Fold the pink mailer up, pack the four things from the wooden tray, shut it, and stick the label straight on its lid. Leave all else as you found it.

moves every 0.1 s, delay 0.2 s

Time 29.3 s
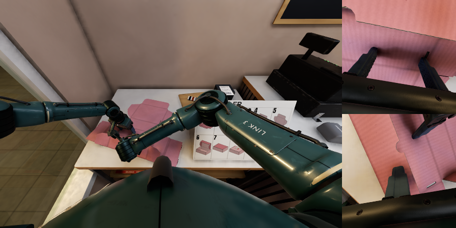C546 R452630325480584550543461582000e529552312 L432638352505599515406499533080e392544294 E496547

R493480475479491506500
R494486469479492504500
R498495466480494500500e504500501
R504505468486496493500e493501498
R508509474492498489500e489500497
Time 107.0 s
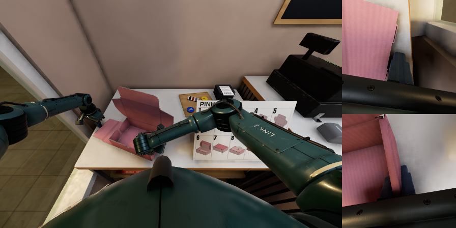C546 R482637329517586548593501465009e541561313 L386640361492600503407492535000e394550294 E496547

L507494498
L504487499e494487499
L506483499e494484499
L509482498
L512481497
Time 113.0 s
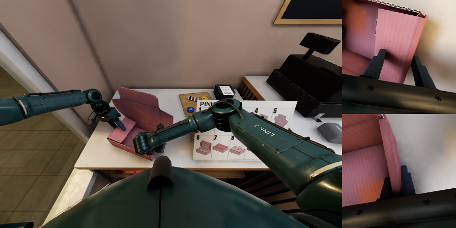C546 R482637329517586547593501464010e541561313 L429627345522598500409520536044e385540288 E496547

L498519510526497504500
L498516510525497500484
L496513509520498498500
L496509507514499497483
L494510508509499498500
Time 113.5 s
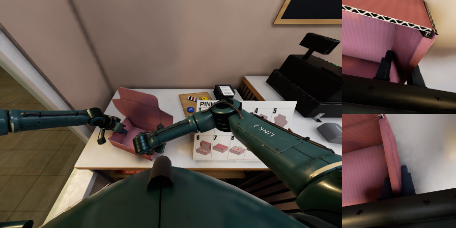C546 R483637330518586547593500464010e541561313 L428634349517589542407501536024e379541282 E496547

L493511509506500500500
L495515508504500501500
L496517506
L496520505
L496522504
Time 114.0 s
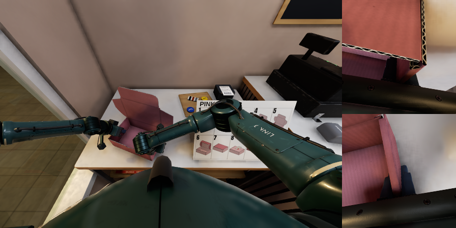C546 R482637330518586547593500464010e541561313 L427636351519584550407499536010e377545278 E496547

L496522504
hold
L496521504
hold
hold
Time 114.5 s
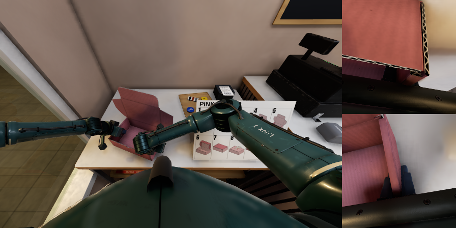C546 R482637330518586547593500464010e541561313 L427637351518585549407499536010e377545280 E496547

R506514502505499498524 L496517505500499499524
R506511502 L496513505
R506507502 L496508505
R506503502 L496503505502500500500
R506501502 L496500506
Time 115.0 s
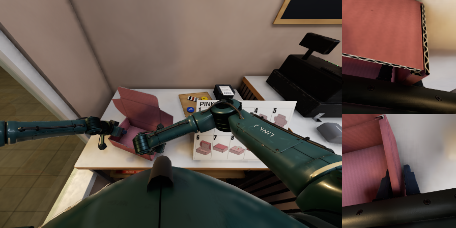C546 R483636329518586548593500464033e541561313 L427636350518586547406500535033e378544279 E496547

R505497501 L497495505e499494500
R502486498502499499500 L496484501e495488495
R499473495 L497470496
R497463491e501480506 L495460492
R498458490e500479506 L494457491500502500500
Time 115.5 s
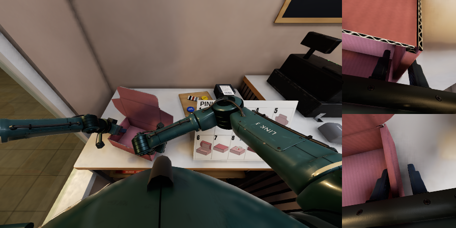C546 R484627327519584550594500465034e542558313 L426626349518585549406500535034e375540275 E496547

R500455489498500501500e505479506 L495462490499509500500
R504453488495500502540e513477507 L496471490499517501540
R509451488489500504500e522476507 L498482491499524502540
R513450490484501505500e530477506 L501491492499529502540e496501492
R517450493482501506500e534469504 L502496493499532502539e499507496
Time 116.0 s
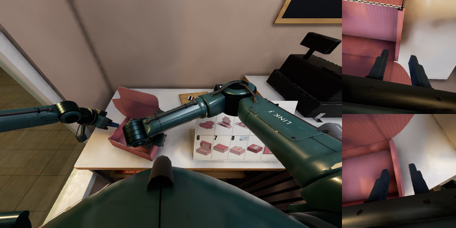C546 R485604321516589543594500465047e548545317 L424610344527586543417499556049e370531265 E496547

R519450497482501506500e536469502 L501498492499533502500e499507501
R523453507484501506500 L501497492499532502500
R527459517486502505500 L501498491499532502500
R531467529489503504500 L500498492499532502500
R532474536492503503500 L499497492499532502500e506500514
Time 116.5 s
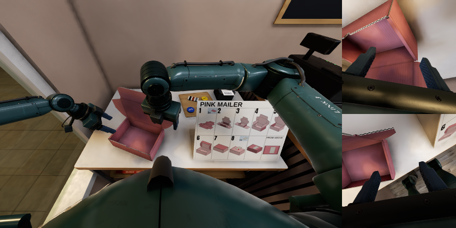C546 R498576324505599512593500462074e567533317 L424609339543589517468498595088e370534265 E496547

R532478540494503502500 L498497491499532502500e507499515
R531480540495503502500e522483492 L497497491499532502500e508498517
R527484534496502502500e516481493 L497498492499531502500
R521487526498502501500e509491496 L498497493499529502500
R512493514499501500500e502497499 L498498495499518501500
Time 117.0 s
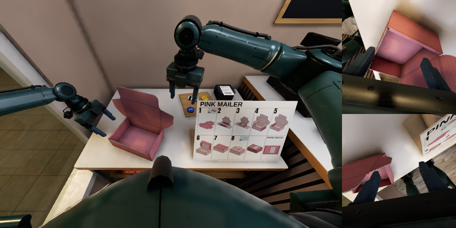C546 R513565342501600502591500458074e580526313 L423607335542590491521500598088e374533273 E496547

hold
hold
hold
R500501501
hold
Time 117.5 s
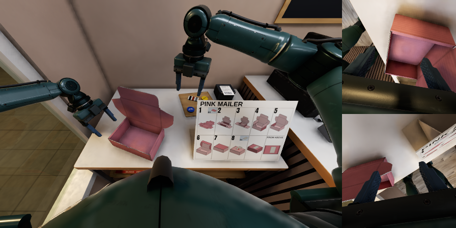C546 R516563345501600501590500457074e581525313 L423606334539590484536501593088e375533276 E496547

hold
L501500499
hold
hold
hold
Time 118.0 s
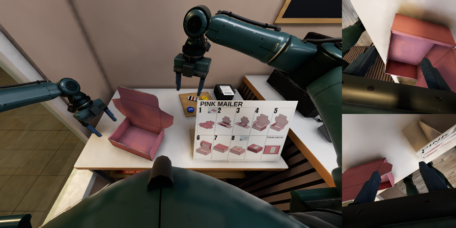C546 R516563346501600501590500457074e581525313 L423606333539591484536501593088e375533276 E496547

hold
R501500500 B500500501
R502500500500501500500 B500499502
R502500500 B499499503
R503500500500501500500 B499498505
R503500500500501500500 B499498506
R504500500500502500500 B499498507
R505501500 B499498508
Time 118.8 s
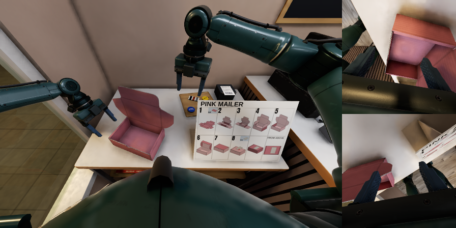C546 R517563346501600501590500456074e582525313 L423606333539591484536501593088e375533275 E496547

R505500500500502500500 B499497509
R506500500500502500500 B499497511
R506500500500502500500 B498497512
R507500499500503500500 B498496513
R507500499500503500500 B498496513
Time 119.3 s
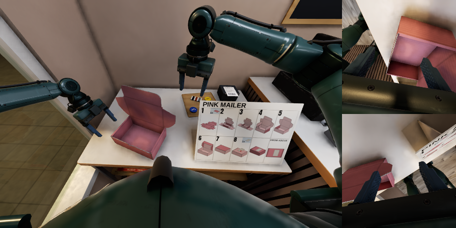C546 R520563346501600501588500453074e584525312 L423606333539591484536501593088e375533275 E496547

R508500500500503500500 B498496514
R509500500500503500500 B498496515
R509500499500503500500 B498495516
R509500499500503500500 B498495517
R510500499500504500500 L500500500 B497494518
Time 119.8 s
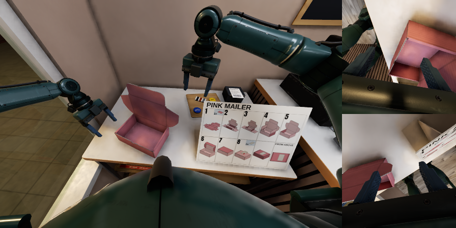C546 R525563345501600501585500447074e588525310 L423606333540591484536501593088e375533276 E496547

R510500499500504500500 B497494519
R511500498500504500500 B497494520
R511500498500504500500 B498494521
R511500498500504500500 B497494521
R512500498499504500500 B497494521
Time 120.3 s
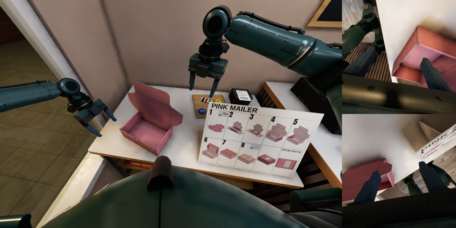C546 R530563345501600501581500442074e593526308 L423606333539591484536501593088e375533274 E496547

R512500497499505500500 B497494522
R512500497500505500500 B497493523
R513501497500505500500 B497493524
R513500497500505500500 B497493524
R513500496500504500500 B497493524
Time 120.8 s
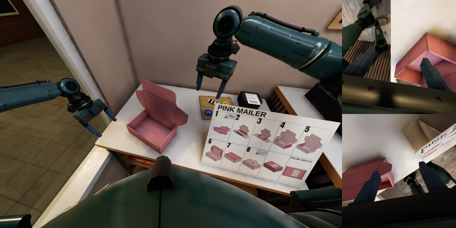C546 R536563343501600501576500435074e598527305 L423606333540590484536501593088e375533274 E496547

R513500496500504499500 B496493524
R513500496500505500500 B496493524
R513500496500505500500e511497491 B497492525
R513500495500505500500 B497492525
R513500495500505500500 B497493525
